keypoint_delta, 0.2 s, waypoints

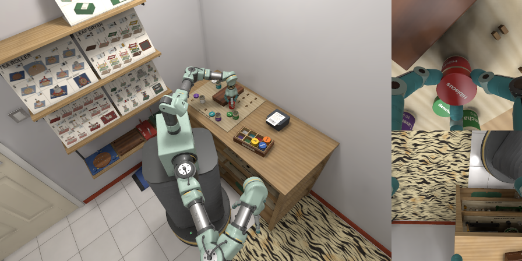R 108 1046 365, 0 100 0, -16 0 99, 142, tips 0 -82 147, 71 41 147, -71 41 147. L 108 1237 1293, 1 100 0, 88 -1 47, 41, tips 0 27 146, 23 -14 145, -27 -16 146. Base. Camera 1306, -11 76 64, 99 14 0

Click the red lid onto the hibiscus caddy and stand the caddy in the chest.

R500500499 L500518499486500493512499508t500462476i458526464m546527462 B500500500
